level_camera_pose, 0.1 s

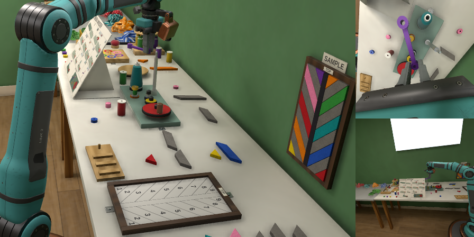R -75 459 1652, 0 100 0, 58 0 82, 19. Base. Camera 690, 3 41 91, 100 -8 0
R481615663500600500558500582019 B500500500

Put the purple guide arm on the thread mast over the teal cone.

R488613676500600500553500585000
